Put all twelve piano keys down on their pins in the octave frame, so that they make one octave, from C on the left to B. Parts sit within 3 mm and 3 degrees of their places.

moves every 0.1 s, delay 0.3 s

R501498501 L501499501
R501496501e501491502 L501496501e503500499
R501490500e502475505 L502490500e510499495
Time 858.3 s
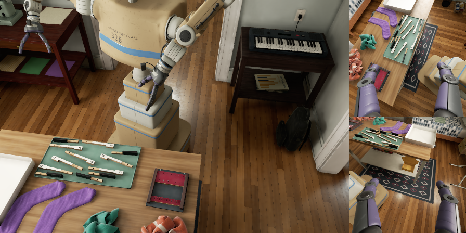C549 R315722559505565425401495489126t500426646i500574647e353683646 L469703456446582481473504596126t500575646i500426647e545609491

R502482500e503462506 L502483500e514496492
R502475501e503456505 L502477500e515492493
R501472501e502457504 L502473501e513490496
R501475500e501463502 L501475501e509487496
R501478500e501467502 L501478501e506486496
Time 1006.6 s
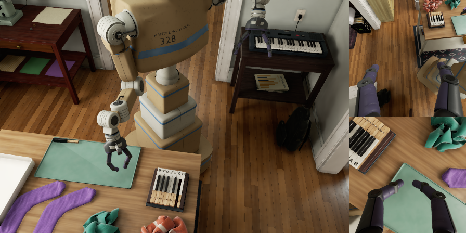C549 R440763408513592464410495456018t500483646i500518646e450724489 L587686507493582443402504518126t500575646i500426647e601604593

R448504523505483508500
R448504524505482508500
R450504525506483507500
R450504526506483506500
R452504527506482505500
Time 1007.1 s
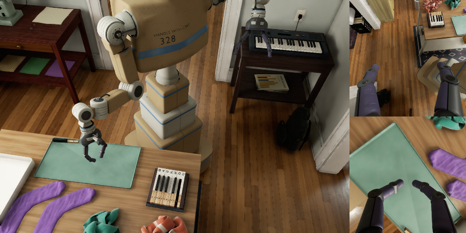C549 R412764421510596473429488431018t500483646i500518646e449724484 L587686507493582443402504518126t500575646i500426647e601604593

R453505528507481504500
R454505529507481504500
R456505528506482503500
R459505527506483501500
R463506525505484500500
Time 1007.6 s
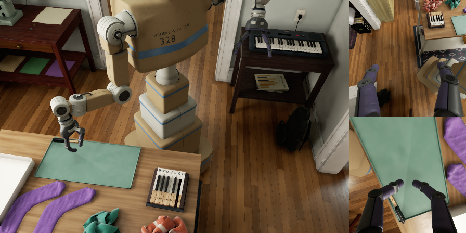C549 R386765436508599486457491410018t500483646i500518646e436724480 L587686507493582443402504518126t500575646i500426647e601604593

R467507523504486500500
R473507519503488500500
R479509514503490500500
R485510510502493500500
R492510505
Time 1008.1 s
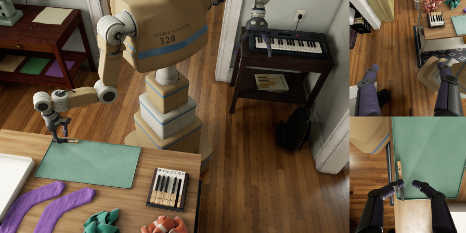C549 R367768451510599496485498401018t500483646i500518646e421722479 L587686507493582443402504518126t500575646i500426647e601604593

R496508501
R498505499
hold
R500502498
hold
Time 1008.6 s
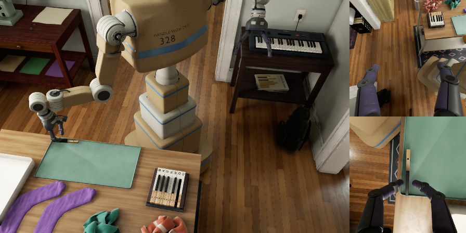C549 R361772455511599499493500400018t500483646i500518646e416721480 L587686507493582443402504518126t500575646i500426647e601604593

R500502498500499500500
R499504498
R499507499
R498509499
R499510499
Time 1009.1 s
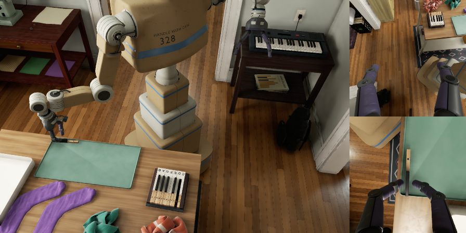C549 R362772455511599499494500400018t500483646i500518646e416721480 L587686507493582443402504518126t500575646i500426647e601604593

R499510498
R499509498
R499507498
R499505499
hold
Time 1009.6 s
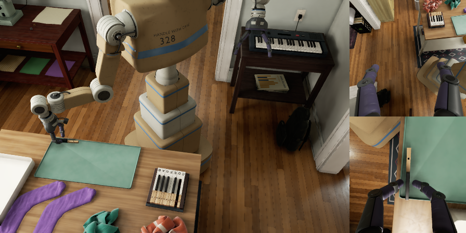C549 R361776455511599499494500400018t500483646i500518646e416721480 L587686507493582443402504518126t500575646i500426647e601604593

hold
R500501498
hold
Rt500504501i500496501
hold
Rt500505500i500495500
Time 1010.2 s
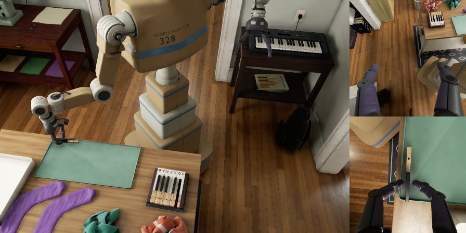C549 R361778455511599499494500400018t500483646i500518646e416721480 L587686507493582443402504518126t500575646i500426647e601604593

Rt500506500i500494500
Rt500506500i500494500
Rt500501500i500497500
Rt500509495i500485493
Rt500519489i500472483
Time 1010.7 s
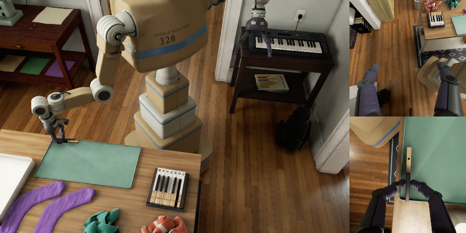C549 R361778455511599499494500400007t500489646i500512647e416721480 L587686507493582443402504518126t500575646i500426647e601604593

Rt500526484i500464475
R499498499i500465476
R499493498i500464477
R500485497t500524486
R502478494500501501500
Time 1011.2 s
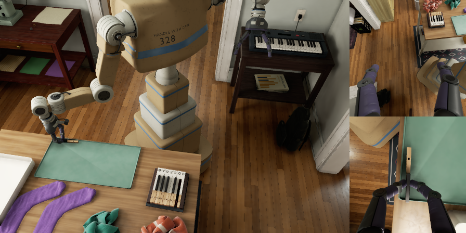C549 R361778455511599499494500400002t500491645i500510646e416721480 L587686507493582443402504518126t500575646i500426647e601604593

R506475485499505503500
R511475474497510504500
R518480464495514505500
R523487459494516505500
R527491455493517504500
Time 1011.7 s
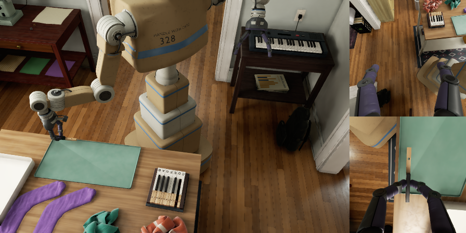C549 R363767451507600497489498401002t500491645i500510646e417721480 L587686507493582443402504518126t500575646i500426647e601604593

R530495455492518503500
R533497456492518501500
R536499457492518499500
R539500458492517497500
R540500460492516496500
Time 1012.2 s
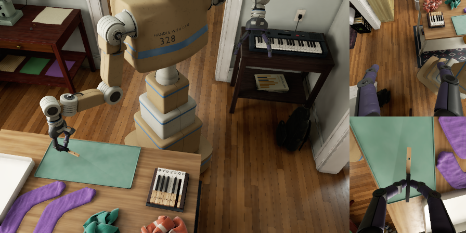C549 R377760430496599486460485409002t500491645i500510646e425723479 L587686507493582443402504518126t500575646i500426647e601604593

R542500462493516495500
R544501465494516494500
R547502467495516493500
R547502469496515493500
R548502471497514492500
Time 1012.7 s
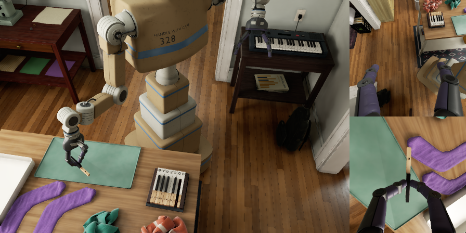C549 R398759409495597474434478428002t500491645i500510646e431723478 L587686507493582443402504518126t500575646i500426647e601604593

R549503474498514492500
R552503476499514492500
R552503478499514492500
R552503481500514492500
R553503484501513493500
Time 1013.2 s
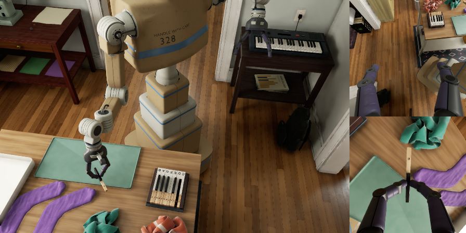C549 R425759394500595470415484450002t500491645i500510646e434723473 L587686507493582443402504518126t500575646i500426647e601604593

R553503486502513493500
R554503488503513494500
R555503491504514495500
R554503493504514496500
R554504496504514497500
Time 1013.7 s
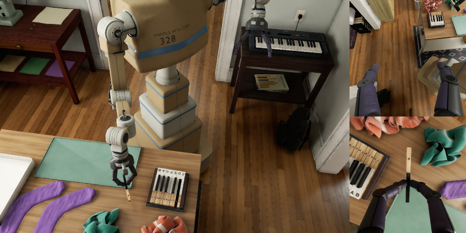C549 R454760386504596471404496473002t500491645i500510646e440720465 L587686507493582443402504518126t500575646i500426647e601604593

R553504498504513498500
R548504500503512499500
R544504501503512499500
R539505502503511500500
R536506503503509501500
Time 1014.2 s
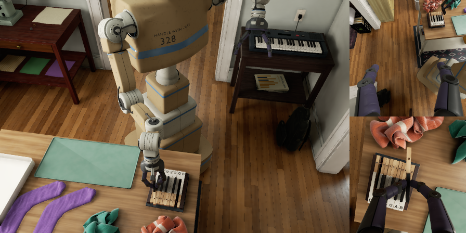C549 R483761385502597478400502498002t500491645i500510646e453713455 L587686507493582443402504518126t500575646i500426647e601604593

R529507503502507502500
R525508503502507502500
R517510501501505501500
R511511500501503500500
R506510500
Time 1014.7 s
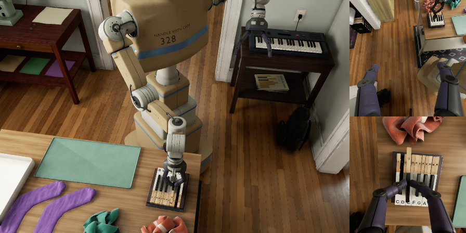C549 R501764388496598482401499516002t500491645i500510646e468704451 L587686507493582443402504518126t500575646i500426647e601604593

R502507499
hold
hold
R500502498
hold
